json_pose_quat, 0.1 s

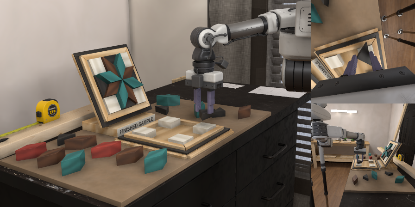R 569 -59 96, -1 0 -100, -100 7 1, 36. Base. Camera -95 1076 460, 58 -77 -25, -80 -59 -4
{"arm": {"position": [0.569, -0.059, 0.096], "rotation": [0.001, 0.681, -0.733, -0.003], "gripper": 0.036}, "base": [0.000, 0.000, 0.000]}

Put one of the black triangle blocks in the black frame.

{"arm": {"position": [0.560, -0.009, 0.092], "rotation": [0.001, 0.690, -0.724, -0.003], "gripper": 0.028}}
